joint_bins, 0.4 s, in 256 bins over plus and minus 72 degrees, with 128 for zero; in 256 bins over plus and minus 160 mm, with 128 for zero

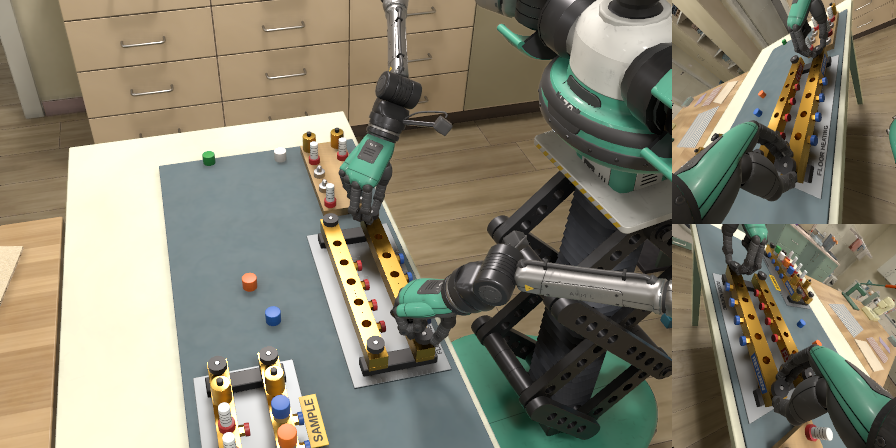R joints 95 65 -112 131 47 -46 48, 403 -123 72, -1 -1 -100, 82 57 -1, 19, tips 14 30 124, 24 65 125, 6 63 125, -10 41 57, -21 41 52. L joints 88 71 -101 118 86 -38 -11, 437 176 73, -1 0 -100, -57 82 0, 19, tips 16 -29 124, 25 -62 125, 6 -64 126, -10 -42 56, -22 -42 51. Torso joints 263. Base. Camera 821 857 945, -26 -72 -65, -94 34 0

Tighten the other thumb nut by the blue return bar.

116 106 139 130 112 68 207 10 128 128 128 128 128 128 128 128 128 128 128 128 128 129 127 122 110 140 98 176 89 33 10 128 128 128 128 128 128 128 128 128 128 128 128 128 128 128 128 128 128 128
